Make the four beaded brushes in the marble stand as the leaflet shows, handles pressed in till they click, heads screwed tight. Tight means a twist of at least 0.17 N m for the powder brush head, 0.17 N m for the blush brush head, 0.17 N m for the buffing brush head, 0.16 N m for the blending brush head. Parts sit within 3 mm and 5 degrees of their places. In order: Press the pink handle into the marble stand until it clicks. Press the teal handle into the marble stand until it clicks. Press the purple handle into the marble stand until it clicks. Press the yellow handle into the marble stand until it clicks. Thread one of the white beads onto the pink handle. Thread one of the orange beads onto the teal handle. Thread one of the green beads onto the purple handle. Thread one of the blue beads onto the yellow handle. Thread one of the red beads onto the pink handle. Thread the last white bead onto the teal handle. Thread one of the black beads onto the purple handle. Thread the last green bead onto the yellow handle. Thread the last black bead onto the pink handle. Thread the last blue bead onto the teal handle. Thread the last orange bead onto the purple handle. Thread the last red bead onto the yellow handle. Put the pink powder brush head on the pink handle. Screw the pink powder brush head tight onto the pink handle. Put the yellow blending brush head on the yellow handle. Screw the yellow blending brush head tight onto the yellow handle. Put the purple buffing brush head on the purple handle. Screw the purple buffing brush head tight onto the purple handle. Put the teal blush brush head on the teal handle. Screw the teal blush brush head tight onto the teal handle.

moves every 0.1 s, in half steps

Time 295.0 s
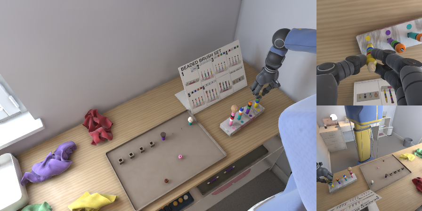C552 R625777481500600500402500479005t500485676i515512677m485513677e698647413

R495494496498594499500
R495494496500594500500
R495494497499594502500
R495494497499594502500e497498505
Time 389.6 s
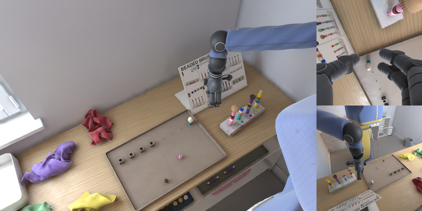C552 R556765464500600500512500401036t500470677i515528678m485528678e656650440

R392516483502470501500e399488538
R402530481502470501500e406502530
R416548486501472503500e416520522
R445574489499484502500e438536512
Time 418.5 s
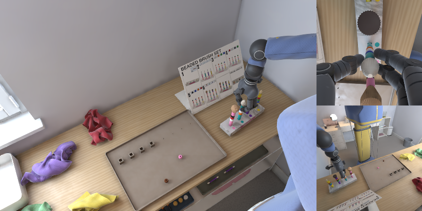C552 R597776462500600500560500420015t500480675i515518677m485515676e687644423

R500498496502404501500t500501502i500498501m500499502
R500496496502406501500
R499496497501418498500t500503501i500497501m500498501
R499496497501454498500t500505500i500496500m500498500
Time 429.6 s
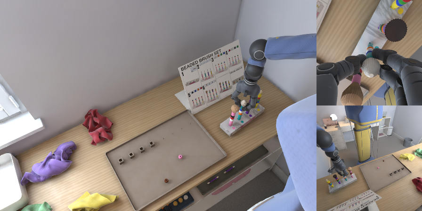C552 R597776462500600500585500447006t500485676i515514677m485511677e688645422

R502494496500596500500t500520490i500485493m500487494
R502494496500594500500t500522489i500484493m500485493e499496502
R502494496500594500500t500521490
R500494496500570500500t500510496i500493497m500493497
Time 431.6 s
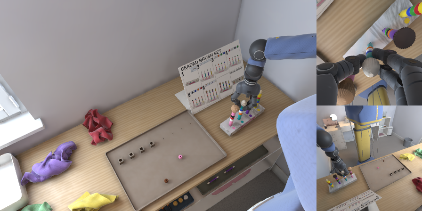C552 R597776461500600500597500474005t500484675i515514677m485511676e687645423

R501494498500590500500t500522489i500482492m500485493
R501494498500594500500t500525487i500479491m500482492
R501494498500594500500i500480491m500483492e499496502
R502494496500596500500
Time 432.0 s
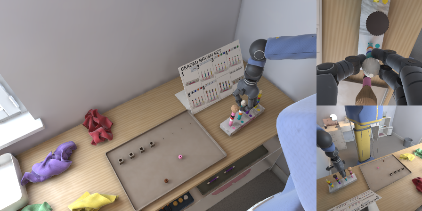C552 R597776462500600500557500418004t500485675i515513677m485510676e688645422

R502494496500594500500t500521490i500484493m500487494
R502494496500562500500t500509497i500493498m500494498
R500494496500522500500t500499500i500501500m500501500
Rt500498500i500502500m500502500
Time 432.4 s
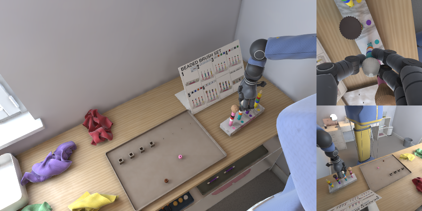C552 R597776462500600500515500401006t500483676i515514678m485510677e688645422

R500496496500496500500t500498499i500503499m500503499
R500496496500468500500t500497500i500504500m500504500
R499496497500430500500t500498499
R497496496500410500500i500502500
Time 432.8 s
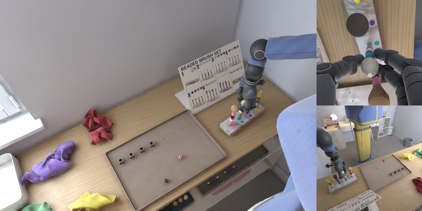C552 R597776462500600500540500408014t500479676i515517677m485514676e688645422

R497496496500406500500t500499500i500502500m500504500
R497496496502404501500t500502502i500497501m500499502e496492505
R500496496502404501500i500497501m500499502
R500496496502410501500t500503501i500496501
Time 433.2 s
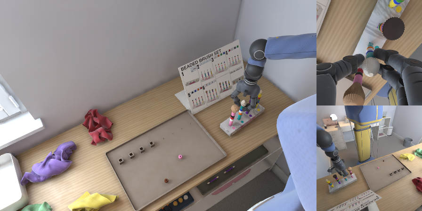C552 R597776462500600500591500458013t500480677i515517678m485515678e687644423

R500498496501444498500t500503500i500499500
R499496497500480500500t500508497i500494498m500494498
Rt500516493i500487495m500488495
Rt500515493i500486494m500488495
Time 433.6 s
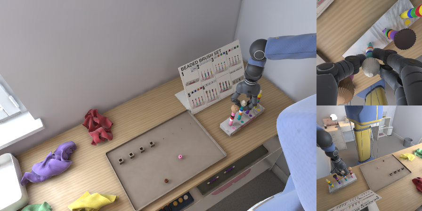C552 R597776461500600500598500482007t500484676i515514678m485512678e687644423

hold
Ri500489495
R499496497501506498500t500513495i500489496m500491497
R499496497500536500500
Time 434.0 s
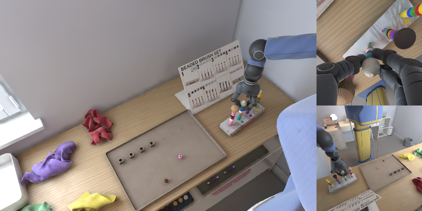C552 R597776461500600500597500477006t500484676i515514678m485512677e687644423

R501494498500572500500
R501496498500592500500
R501496498500594500500t500515493i500488495m500490496
R501496498500596500500t500516493
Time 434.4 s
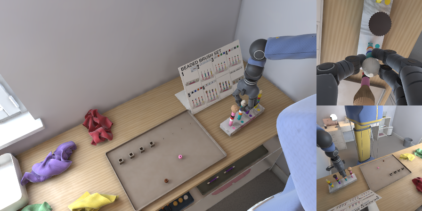C552 R597776462500600500562500421006t500484676i515513678m485511677e688645422

R502496496500596500500t500515493
R502496496500588500500t500511495i500491496m500493497e499496502
R500496496500554500500t500504499i500497499m500498499
R500496496t500499500i500501500m500501500
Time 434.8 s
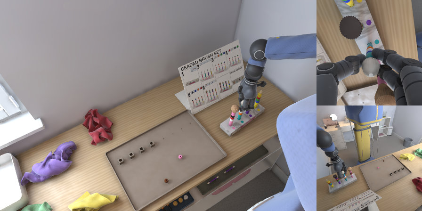C552 R597776462500600500515500401007t500483677i515514678m485511677e688645422

Rt500498500i500502500m500502500
R500496496500492500500t500497500i500504500m500504500
R499496497500458500500t500497500i500505500m500505500
R499498497500424500500t500495499i500506500m500508500
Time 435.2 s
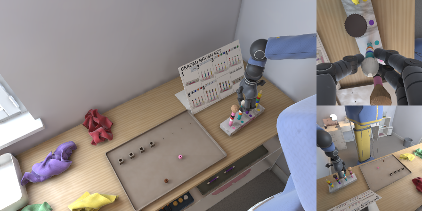C552 R598776462500600500528500404014t500480677i515517678m485515677e688645422

R497498496500408500500t500497499
R498496495500406500500t500499500
R498496495502406501500t500505501i500496501m500497501
R500496496502406501500t500509501
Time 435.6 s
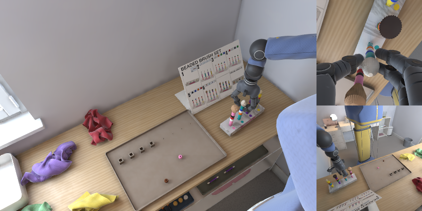C552 R597776461500600500588500453017t500480677i515519678m485519678e688645422

R499496497503414499500t500505500i500495500m500496500e496494505
R499496497500450500500t500501500i500498500
R500496496500484500500t500507497i500494498m500495498
Rt500515493i500488495m500489496
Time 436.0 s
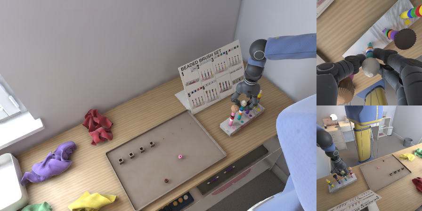C552 R597776461500600500598500483009t500483676i515515678m485514677e687644423

R499496497500510500500
R501496498500546500500t500515493i500489495m500492497
R501496498500580500500t500516493i500488495m500491497
R501496498500592500500t500519491i500486494m500489495
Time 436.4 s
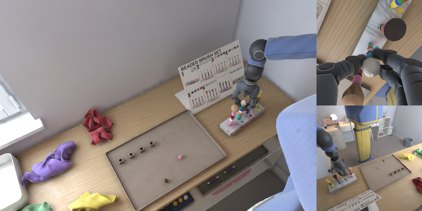C552 R597776462500600500583500445006t500485676i515514677m485512676e687645423

R502494496500594500500t500521489i500484493m500487494
R502494496500596500500t500523488i500482492m500486494
R502494496498596499500m500487494
R502494496498582499500t500515493i500488495m500491496e499498502
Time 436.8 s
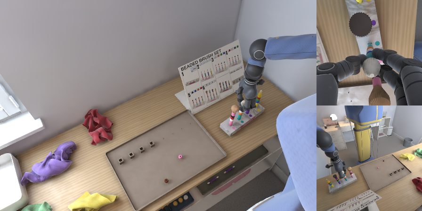C552 R597776462500600500527500404005t500485675i515514677m485511676e688646422

R500494496500546500500t500504499i500497499m500498499
Rt500499500i500501500m500501500
Rt500498500i500503500m500503500
R500496496500486500500t500497499i500504500m500504500
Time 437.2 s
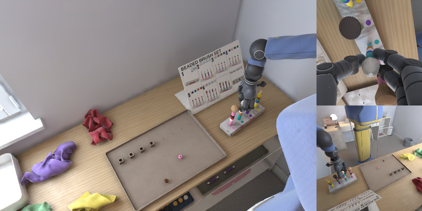C552 R597776462500600500516500401010t500482676i515516677m485513676e688645422

R500496496500450500500i500504500m500504500
R498496495500420500500t500498499
R497496496502406501500
R497498496502404501500t500498501i500501501m500503502e496498503
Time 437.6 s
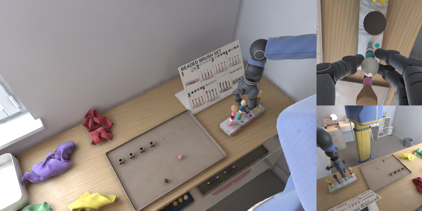C552 R597776462500600500569500427016t500479675i515519678m485516676e688645422

R499498497500406500500t500502502i500496501m500499502
R497496496500406500500t500502501
R500496496502420501500t500505500i500494500m500496500
R500496496502458501500t500502499i500498499m500499499
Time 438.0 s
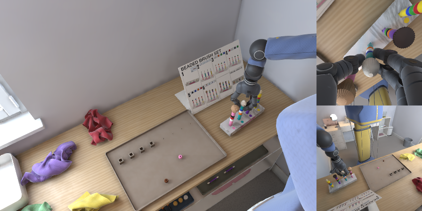C552 R597776462500600500598500481011t500482677i515516679m485515678e688645422

Rt500510496i500492496m500493497
Rt500517492i500486494m500488495
R499496497500516500500t500515494i500488495m500489496
R501496498500552500500t500518492i500485494m500487495
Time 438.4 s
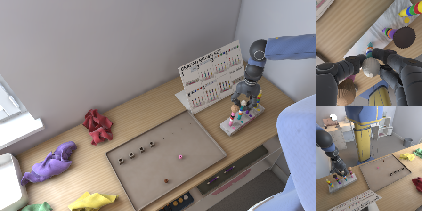C552 R597776462500600500596500472006t500485675i515514677m485512677e688645422

R501494498500582500500e496494505
R501494498498594499500t500520491i500483493m500487495
R501494498500594500500t500523489i500481492m500485494
R502494496500594500500t500525487i500480491m500484492
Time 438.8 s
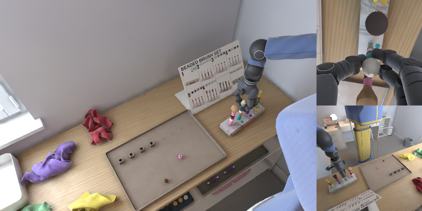C552 R597776462500600500556500417005t500485675i515513677m485511677e688644423

R502494496500596500500t500524488m500485493
R502494496500578500500t500513494i500489496m500492496
R500494496500538500500t500501500i500499500m500499500
Rt500499500i500501500m500501500
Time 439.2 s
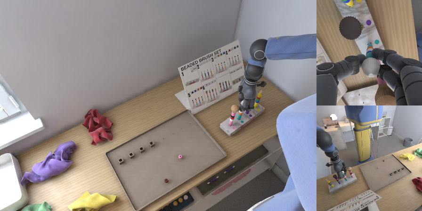C552 R597776462500600500515500401007t500483676i515514678m485511677e688645422

R500496496t500498500i500503500m500503500
R500496496500482500500t500497500i500504500m500504500
R500496496500444500500t500497499i500504500m500505500
R497496496500416500500
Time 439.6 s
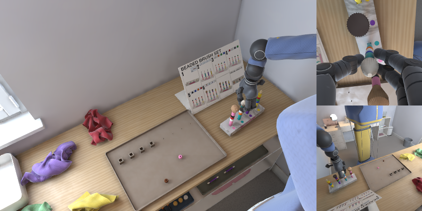C552 R598776462500600500542500409015t500479676i515518678m485515677e688645422

R497496496500406500500
R497496496502406501500t500500501i500498500m500500501e496492505
R499498497502404501500t500502501i500496500m500498501
R499496497502404501500i500496500
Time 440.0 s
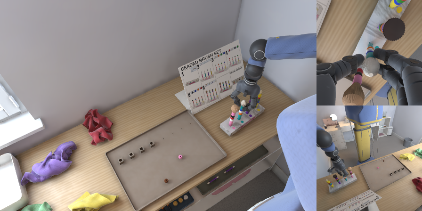C552 R597776462500600500587500451015t500479676i515517678m485516678e687644423

R500498496501428498500t500504500i500496500m500497500
R499496497501468498500t500504500i500500501m500498500
R499496497500492500500t500504500i500501500
Rt500509496i500491496m500493497
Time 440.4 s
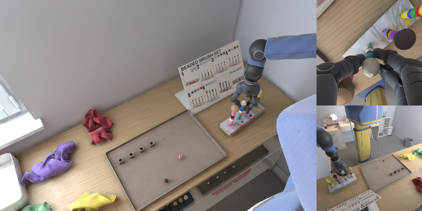C552 R597776462500600500598500482010t500482677i515516679m485514678e687644423

Rt500519491i500482492m500485493
Rt500516492i500484494m500486494
Rt500516493
hold
R499494497500508500500t500517492i500485494
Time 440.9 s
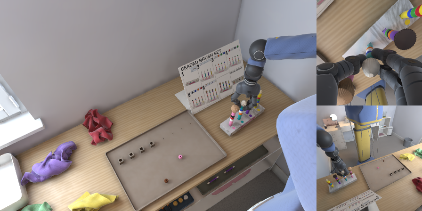C552 R597776462500600500598500481006t500484676i515513677m485511676e687644423

R499496497500540500500
R501496498500574500500
R501494498500592500500t500519491i500484493m500487495
R501494498500596500500t500521489i500482492m500485494
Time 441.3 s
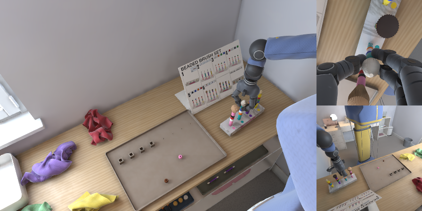C552 R597776462500600500579500439005t500484676i515513677m485511677e687645423

R502496496500594500500t500521490
R502494496500594500500m500486494e503498499
R502494496500584500500t500515493i500488495m500490496
R500496496500552500500t500504498i500496499m500497499
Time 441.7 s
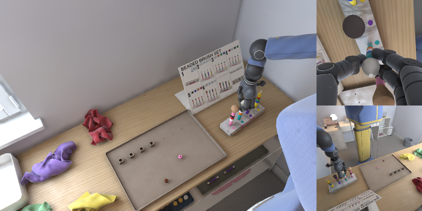C552 R597776462500600500522500403005t500484676i515513677m485511677e688645422

Rt500499500i500501500m500501500
Rt500498500i500503500m500502500
R499496497500490500500t500498500i500504500m500504500
R499496497500454500500t500497500i500505500m500505500
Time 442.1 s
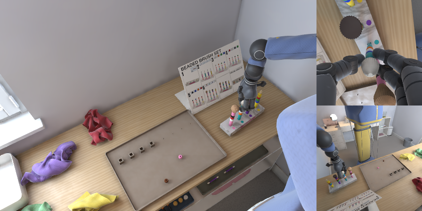C552 R598776462500600500522500402012t500480676i515516678m485513677e688645422

R497496496500420500500
R497496496500408500500i500503500m500504500
R497496496502406501500i500503500m500504501e499494502
R500496496502406501500t500504500i500496500m500498501
